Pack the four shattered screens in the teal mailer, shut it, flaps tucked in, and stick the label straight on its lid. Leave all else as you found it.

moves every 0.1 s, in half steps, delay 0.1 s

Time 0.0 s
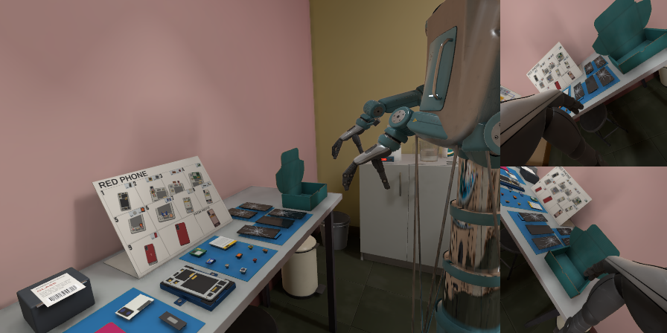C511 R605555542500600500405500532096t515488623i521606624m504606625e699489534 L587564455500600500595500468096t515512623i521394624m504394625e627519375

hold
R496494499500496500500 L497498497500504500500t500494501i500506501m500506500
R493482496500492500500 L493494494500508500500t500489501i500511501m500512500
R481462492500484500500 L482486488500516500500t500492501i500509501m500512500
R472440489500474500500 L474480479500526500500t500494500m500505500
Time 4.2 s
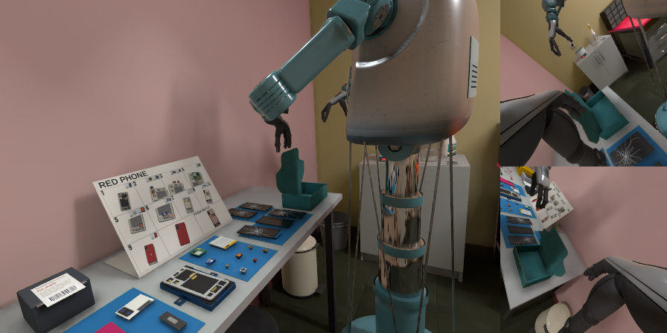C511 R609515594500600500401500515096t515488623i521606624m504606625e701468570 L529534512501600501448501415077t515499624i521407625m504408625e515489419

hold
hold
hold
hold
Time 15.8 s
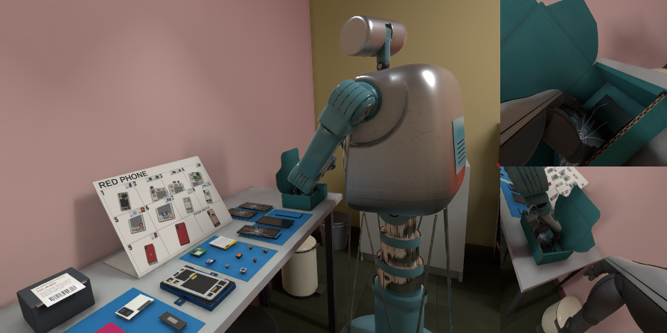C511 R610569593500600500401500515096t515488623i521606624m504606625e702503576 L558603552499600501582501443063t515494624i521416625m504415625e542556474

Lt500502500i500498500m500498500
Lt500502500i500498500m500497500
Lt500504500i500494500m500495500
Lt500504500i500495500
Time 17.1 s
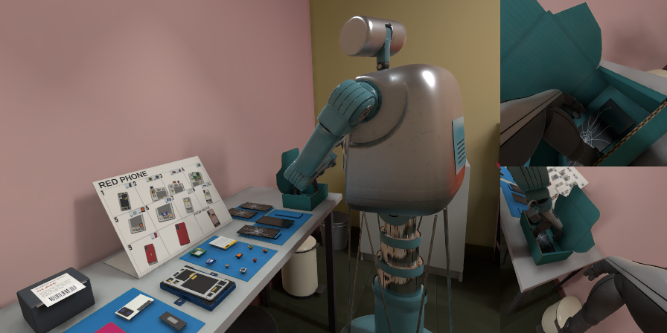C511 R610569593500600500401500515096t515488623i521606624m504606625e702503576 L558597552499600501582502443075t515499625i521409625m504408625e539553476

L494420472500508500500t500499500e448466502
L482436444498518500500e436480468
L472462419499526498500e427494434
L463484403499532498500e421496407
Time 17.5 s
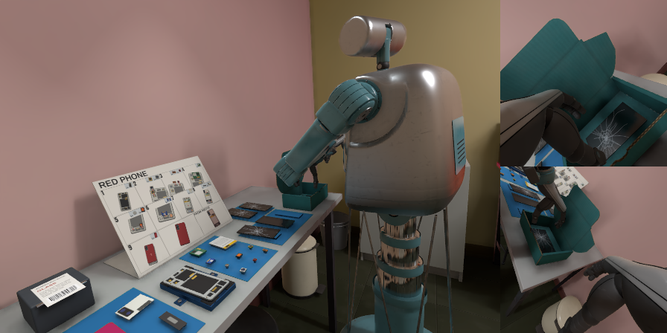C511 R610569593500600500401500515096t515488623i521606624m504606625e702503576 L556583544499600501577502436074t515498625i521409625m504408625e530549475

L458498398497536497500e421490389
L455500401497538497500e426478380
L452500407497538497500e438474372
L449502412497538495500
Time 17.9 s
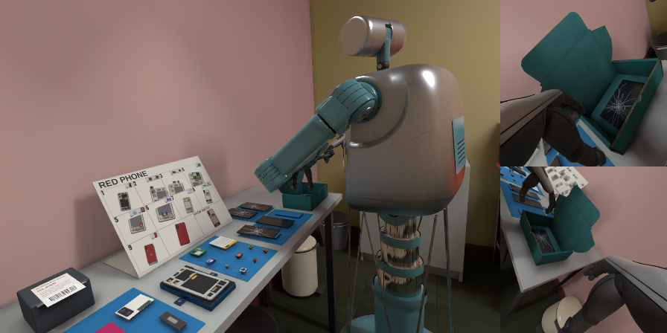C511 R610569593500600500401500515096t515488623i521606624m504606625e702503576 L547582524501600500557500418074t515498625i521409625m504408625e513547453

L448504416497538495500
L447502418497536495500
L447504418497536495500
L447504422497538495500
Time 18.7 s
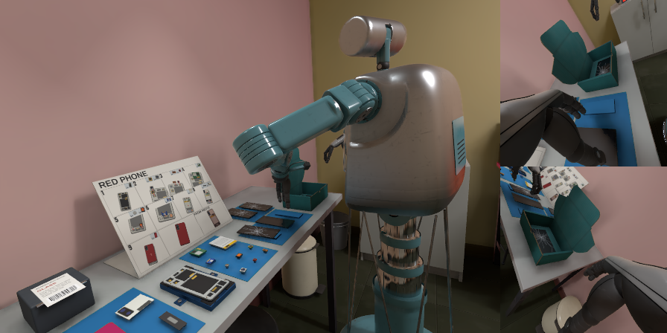C511 R610569593500600500401500515096t515488623i521606624m504606625e702503576 L524584491504600496505496400074t515498625i521409625m504408625e502519403

L439512463504538501500
L438514465503538503500
L438514467503538503500
L440514467504538501500
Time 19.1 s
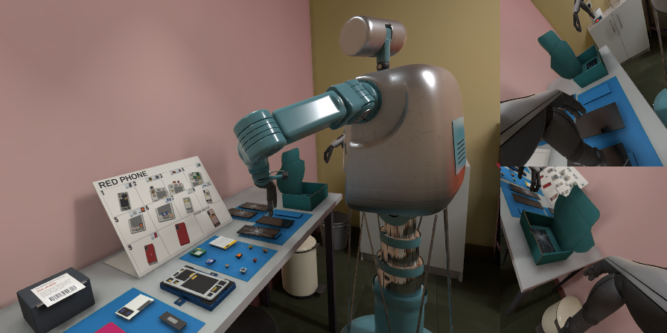C511 R610569593500600500401500515096t515488623i521606624m504606625e702503576 L510587483502600498478498402074t515498625i521409625m504408625e504511396

L444518468506536501500
L451522472506532501500
L469528482504522501500
L487530493
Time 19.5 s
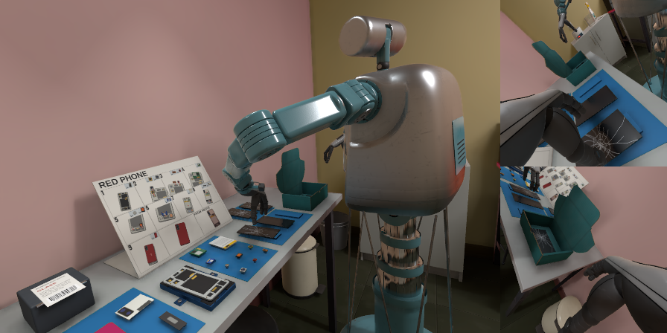C511 R610569593500600500401500515096t515488623i521606624m504606625e702503576 L498592477501600502455502411074t515498625i521409625m504408625e504512396

L498520500
hold
L500500500
hold
L500502500t500503500i500497500m500498500
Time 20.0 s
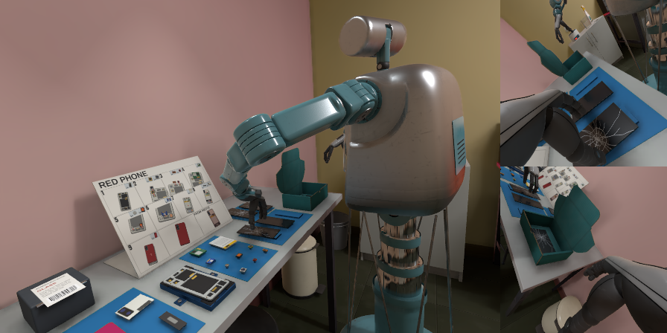C511 R610569593500600500401500515096t515488623i521606624m504606625e702503576 L498594477501600502454502411074t515498625i521409625m504408625e504514397

L500510500500502502500
L498522500i500498500
L498532500
L498536500e494512515
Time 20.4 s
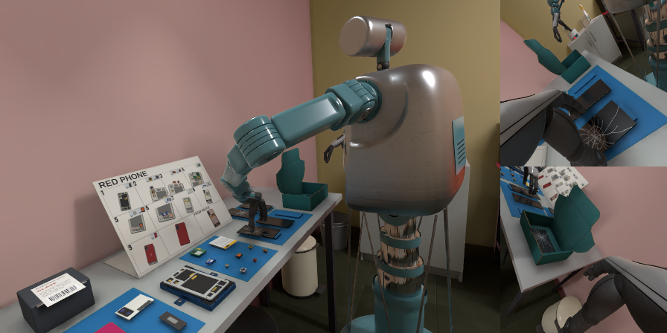C511 R610569593500600500401500515096t515488623i521606624m504606625e702503576 L498598477500600501453501412079t515500625i521406625m504407625e503515398

L500530500
L500520502
L500512500
hold
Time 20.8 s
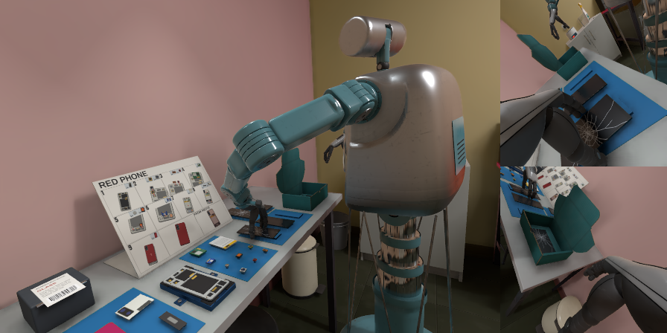C511 R610569593500600500401500515096t515488623i521606624m504606625e702503576 L497603477500600501453501412079t515501625i521406625m504407625e503517400

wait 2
Lt500496500i500505500m500505500
hold
Li500505500m500505500
Lt500496500i500505500m500505500
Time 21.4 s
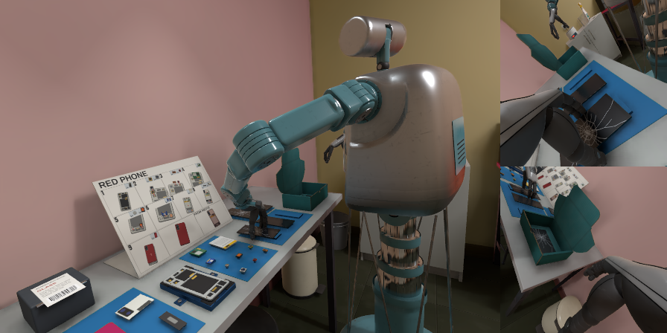C511 R610569593500600500401500515096t515488623i521606624m504606625e702503576 L497603477500600501453501412073t515498625i521410625m504410625e503517400

Lt500496500i500505500m500505500
Li500505500m500505500
Lt500501500i500501500m500505500
Lt500494500i500504500m500501500
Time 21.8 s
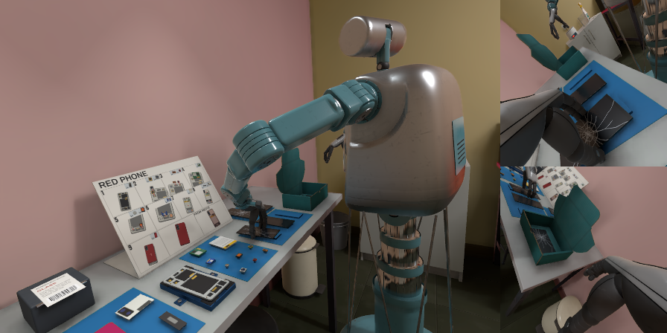C511 R610569593500600500401500515096t515488623i521606624m504606625e702503576 L497603477500600501453501412066t516495625i521415625m504415625e503517400

Lt500486500i500508500m500503500
Lt500479499i499512499m500504499
Lm500505499
Lt501480499i499513499m500507499
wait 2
L500484500
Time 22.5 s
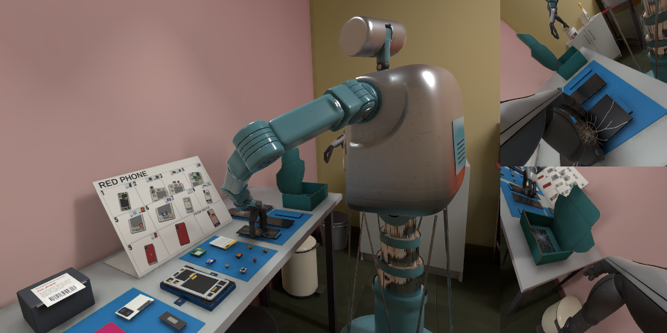C511 R610569593500600500401500515096t515488623i521606624m504606625e702503576 L497603477500600501453501412063t515494625i521416625m504415625e503517400

L502466500
L505438503500498500500
L513420507498492500500
L531434518496480499500
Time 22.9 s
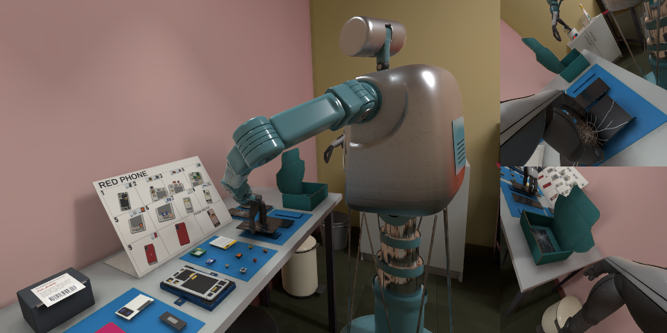C511 R610569593500600500401500515096t515488623i521606624m504606625e702503576 L498597477500600501453501411063t515494625i521416625m504416625e503514398

L551464526496468499500
L562482533497464497500
L564486536497462497500
L565488536495462497500
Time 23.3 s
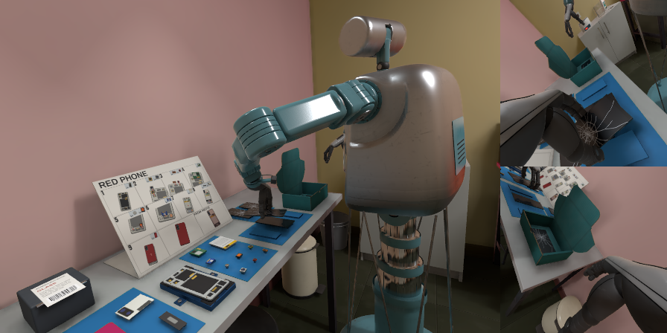C511 R610569593500600500401500515096t515488623i521606624m504606625e702503576 L509586483501600498475499403063t515494625i521416625m504416625e504511396

L564488536495460497500
L561488539497460497500
L559490545498460500500
L559492555500462500500
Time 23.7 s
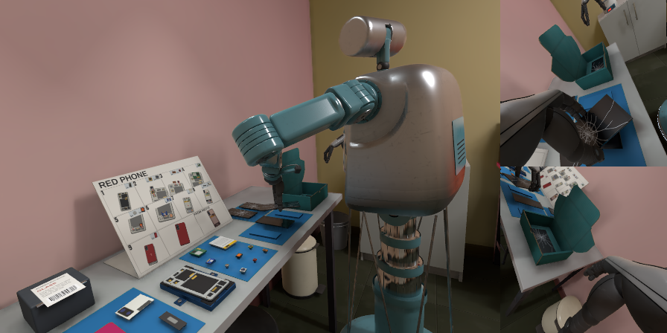C511 R610569593500600500401500515096t515488623i521606624m504606625e702503576 L521584489503600495499495400063t515494625i521416625m504416625e502515400

L557492565501460502500e490566588
L554494574501460502500
L553496580503462503500
L553498582503462505500
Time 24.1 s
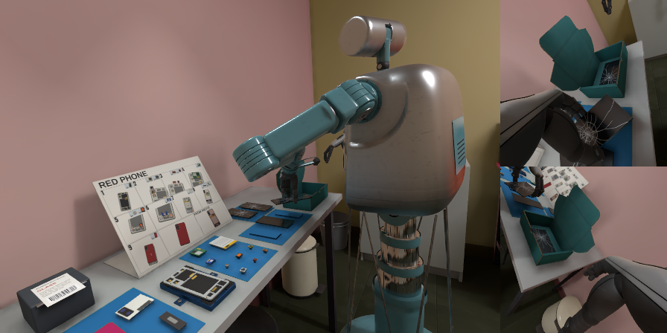C511 R610569593500600500401500515096t515488623i521606624m504606625e702503576 L535583505503600497531496405063t515494625i521416625m504416625e502533424

L553498582501462504500
L552498586501462504500
L551500590503462505500e561544634
L550504594503462505500e571530628
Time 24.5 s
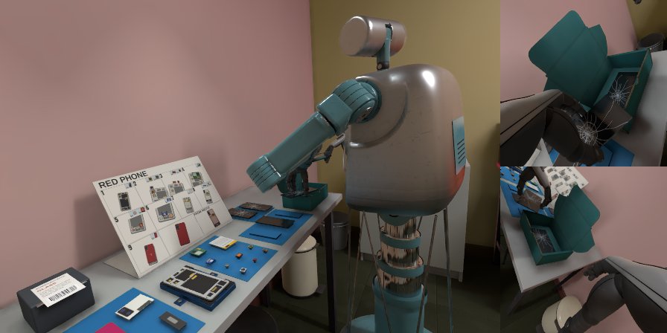C511 R610569593500600500401500515096t515488623i521606624m504606625e702503576 L545582520501600499553498415063t515494625i521416625m504416625e509544445

L545506599503462503500e577520617
L541508598501466502500e580510605
L534510590501470502500e577500590
L525508570502478500500e559496563
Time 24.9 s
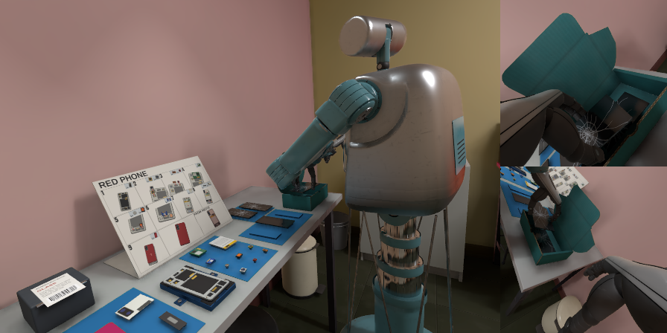C511 R610569593500600500401500515096t515488623i521606624m504606625e702503576 L555584541499600500575501433063t515494625i521416625m504416625e525549470

L516504545502486500500e538494540
L508502520502494500500
L503502507502498500500
hold
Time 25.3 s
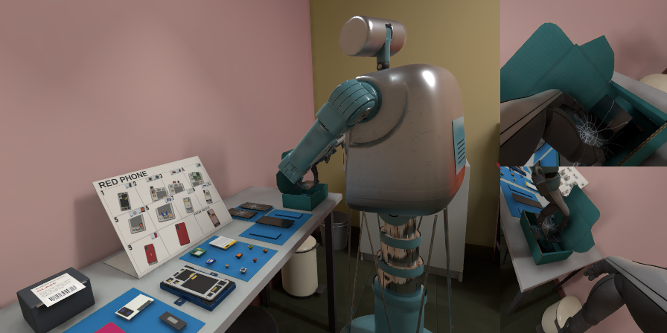C511 R610569593500600500401500515096t515488623i521606624m504606625e702503576 L559585551498600500582502443063t515494625i521416625m504416625e535548480

L500500500
L500502500
L500512500
L500528500
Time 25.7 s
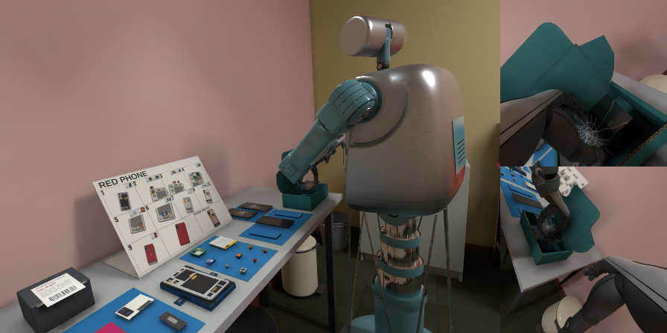C511 R610569593500600500401500515096t515488623i521606624m504606625e702503576 L559586551498600501582502443063t515494625i521416625m504416625e535548480

L498552501
L497568503
L498562501
L498544501
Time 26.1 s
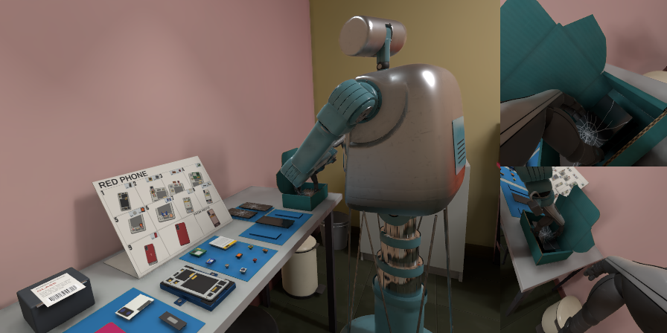C511 R610569593500600500401500515096t515488623i521606624m504606625e702503576 L558597552498600501582502443063t515494625i521416625m504416625e537551477

L498530500
L500520500
L500510500
hold
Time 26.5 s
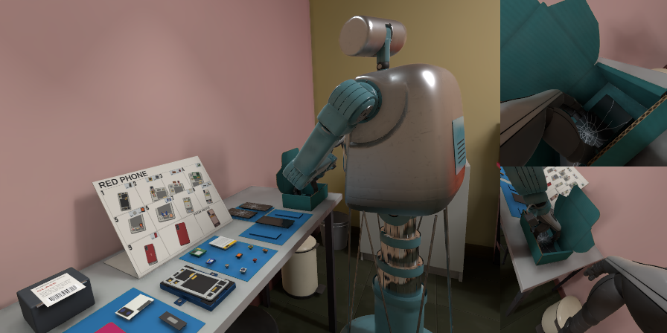C511 R610569593500600500401500515096t515488623i521606624m504606625e702503576 L558603552498600501582502443063t515494625i521416625m504416625e539553476

hold
L502502499t501490500i500506500m500504500
Lt499500500i500501500m500501500
Lt500501500i500499500m500499500
L502498499t500502500i500498500m500498500
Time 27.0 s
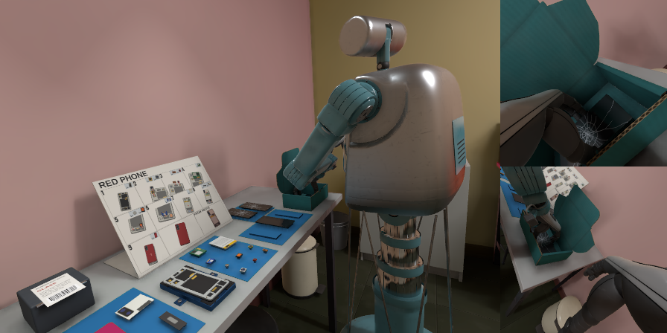C511 R610569593500600500401500515096t515488623i521606624m504606625e702503576 L558603552498600501582502443065t515495625i521415625m504415625e539553476

L502486499t500502500i500498500m500497500e493492504
L502468499t500502500i500497500m500497500
L502438500t500503500i500496500m500495500
L499416494500502500500t500501500i500495500
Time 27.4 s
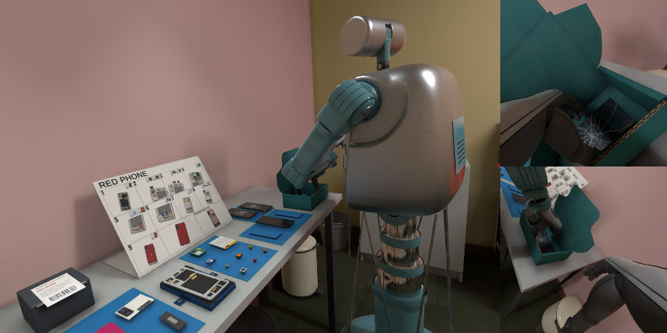C511 R610569593500600500401500515096t515488623i521606624m504606625e702503576 L559596551498600501582502443071t515498625i521412625m504411625e537551477

L493420470498512500500i500497500
L481440440498522500500e437486463
L470466419498530500500
L462486407498536500500
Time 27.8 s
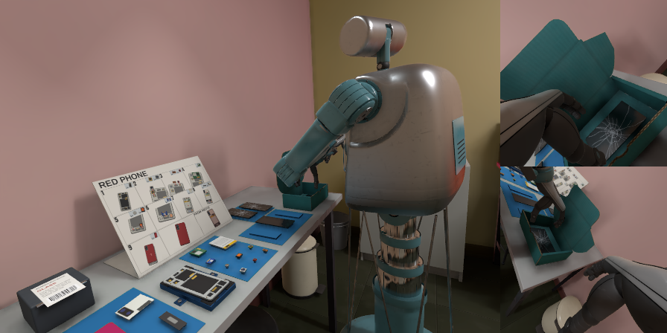C511 R610569593500600500401500515096t515488623i521606624m504606625e702503576 L555583541499600501573502432074t515498625i521409625m504409625e525549470

L458496408497538497500
L454500415497538497500e425472390
L449502430498538500500e433460392
L444504440498538500500e443454394
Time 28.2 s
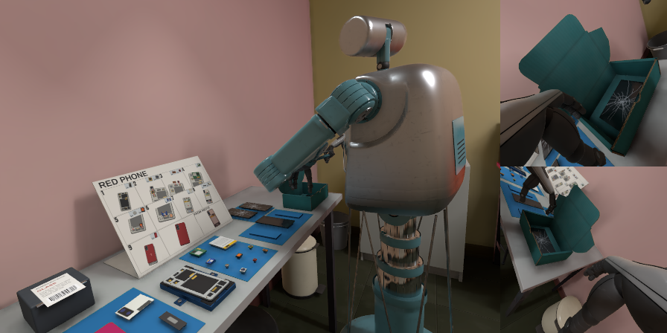C511 R610569593500600500401500515096t515488623i521606624m504606625e702503576 L547582525500600500554500416074t515498625i521409625m504409625e513546453

L443504445498538500500e453448394
L443502447500538500500e463442397
L442502449500538500500e472438403
L444504452499538498500
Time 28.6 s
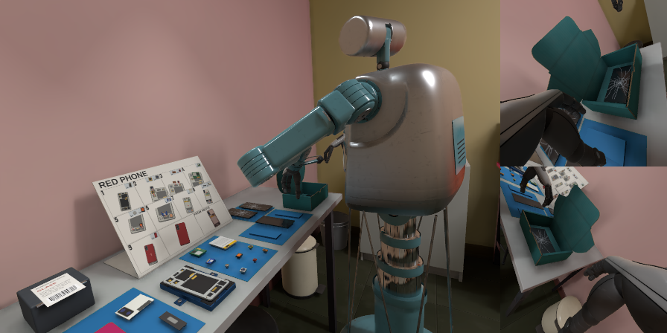C511 R610569593500600500401500515096t515488623i521606624m504606625e702503576 L534583513499600500528500404074t515498625i521409625m504409625e502535431

L439504463500538498500
L435506479500538500500
L431508498500538500500
L425508515500538500500
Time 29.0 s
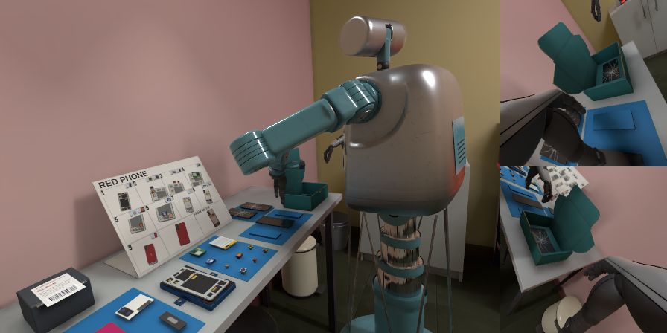C511 R610569593500600500401500515096t515488623i521606624m504606625e702503576 L521584507499600500501500400074t515498625i521409625m504409625e499523415

L422508527500538500500
L424508535500538500500
L430510553500538500500
L442510571500538500500
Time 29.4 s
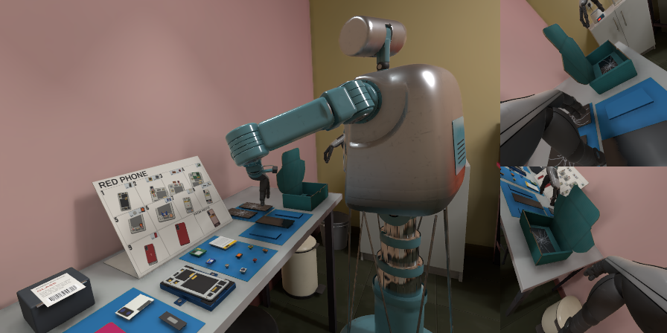C511 R610569593500600500401500515096t515488623i521606624m504606625e702503576 L503586515500600500470500405074t515498625i521409625m504409625e496519424

L460510591502536500500
L476512603502532499500
L484516601502528500500
L487520589502524500500
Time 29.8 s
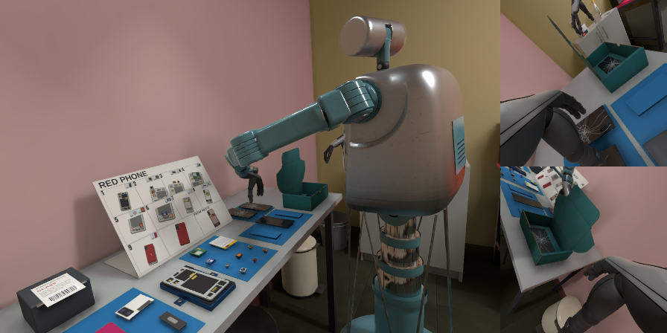C511 R610569593500600500401500515096t515488623i521606624m504606625e702503576 L498588533501600501450501413074t515498625i521409625m504409625e497523443

L493528558501514502500
L496530526
L497522503500500502500
L498508500500500500500
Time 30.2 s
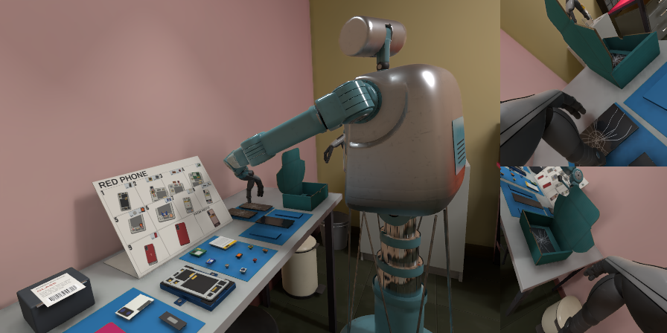C511 R610569593500600500401500515096t515488623i521606624m504606625e702503576 L497594544501600501443501418074t515498625i521409625m504409625e504527461

hold
L498500500
L499502498t500502500i500497500m500497500
L499512498
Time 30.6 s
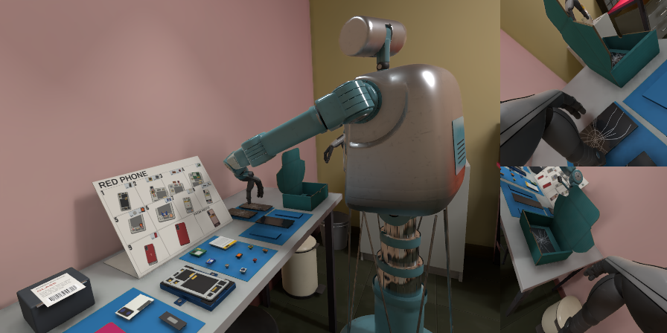C511 R610569593500600500401500515096t515488623i521606624m504606625e702503576 L496594544501600501442501418074t515498625i521409625m504409625e504528462

L498522500
L498532501e511506513
L498536500
L498530500
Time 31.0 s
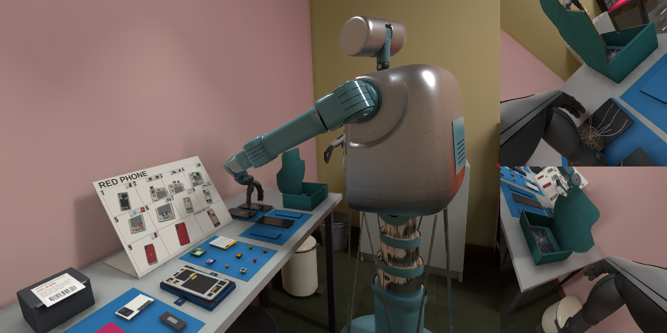C511 R610569593500600500401500515096t515488623i521606624m504606625e702503576 L496599543501600501442501418079t515500625i521406625m504406625e505529463

L500524500
hold
hold
hold
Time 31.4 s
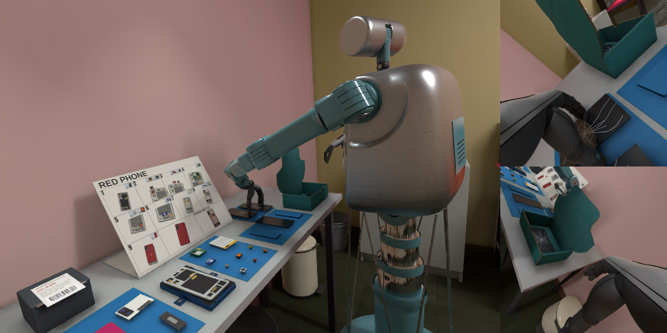C511 R610569593500600500401500515096t515488623i521606624m504606625e702503576 L496603544501600501442501418079t515500625i521406625m504406625e508531466

Lt500498500i500502500m500503500
Lt500496500i500505500m500505500
hold
Lt500496500i500505500m500505500
Lt500496500i500505500m500505500
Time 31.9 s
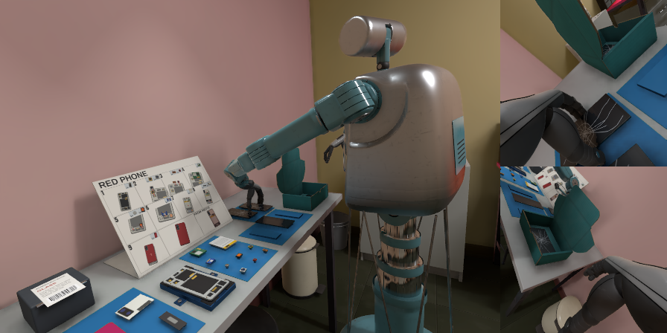C511 R610569593500600500401500515096t515488623i521606624m504606625e702503576 L496603543501600501442501418072t515497625i521411625m504410625e508531465

Lt500496500i500505500m500505500
Lt500496500i500505500m500505500
Lt500499500i500501500m501500500
Lt500492500i500504500m500502499
Lt501485500i500508500m500504499
Lt501480499i500511499m500506499
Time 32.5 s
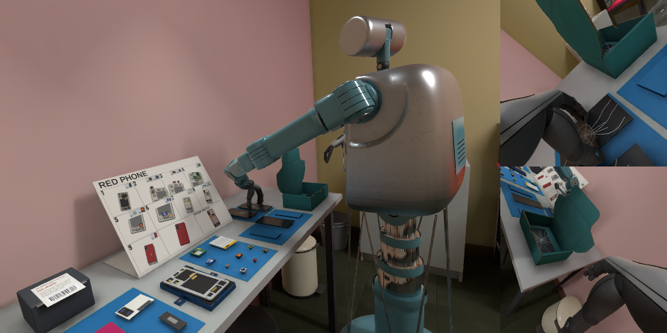C511 R610569593500600500401500515096t515488623i521606624m504606625e702503576 L496603543501600501442501418064t515493625i521415625m504414625e508531465

Li500512499
Lt501481498i500513499m500508499
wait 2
L500486500
L500466498
L500438490500496500500
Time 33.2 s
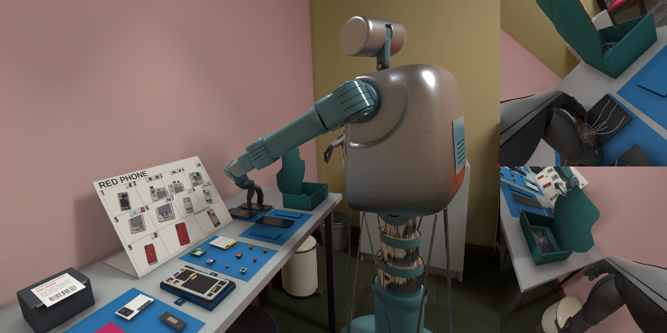C511 R610569593500600500401500515096t515488623i521606624m504606625e702503576 L496602543501600501442501418063t515493624i521415625m504415625e507531465

L502422476500494500500
L506438442500486500500
L513466409498476500500e461468376
L521484392498470500500e472468366
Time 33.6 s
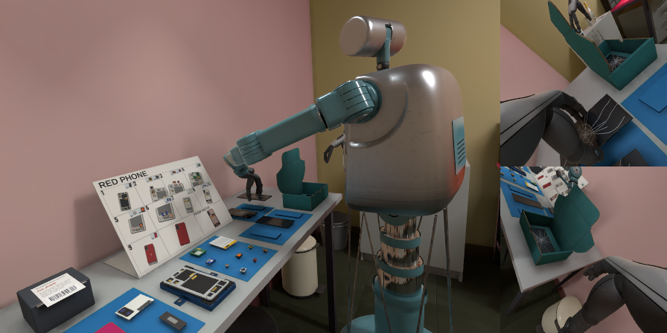C511 R610569593500600500401500515096t515488623i521606624m504606625e702503576 L496589535500600501449501414063t515493624i521415625m504415625e497523444

L529490394500468500500e487470374
L547492413498466500500
L565490433499464498500
L577490450500462498500
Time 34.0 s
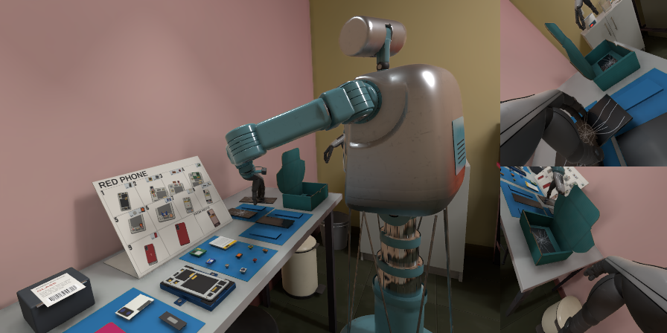C511 R610569593500600500401500515096t515488623i521606624m504606625e702503576 L502587516499600500469500405063t515493624i521415625m504415625e495518425

L583490462500462498500
L581490478500462498500
L576490493500460500500
L569492512500460500500
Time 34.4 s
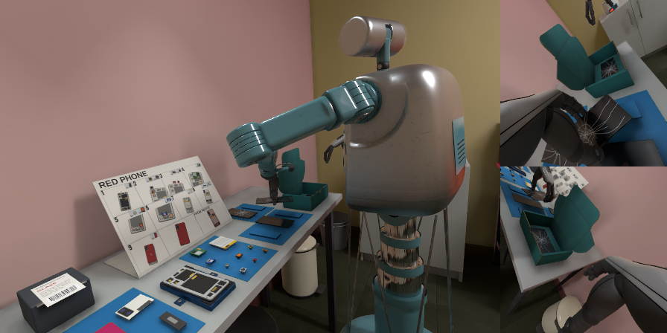C511 R610569593500600500401500515096t515488623i521606624m504606625e702503576 L518585507499600500496500400063t515493624i521415625m504415625e497519415

L563494529500460498500
R500500500 L560496543500460498500
L560496551500460500500
L559496553500460500500
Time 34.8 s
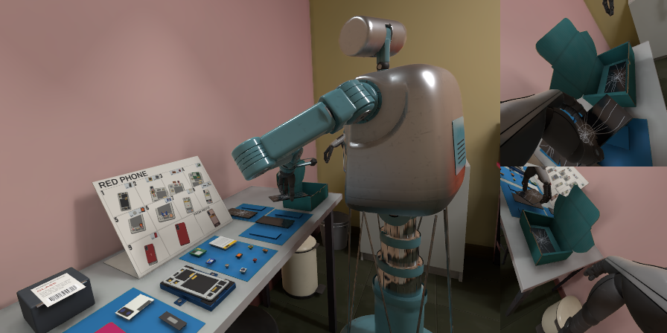C511 R610569593500600500401500515096t515488623i521606624m504606625e702503576 L532583512500600500525500403063t515493624i521415625m504415625e500530426

L557496555500462500500e538552608
L554498558500462500500e546546609
L553500564500462502500e558540610
L550504574500460502500e568534611
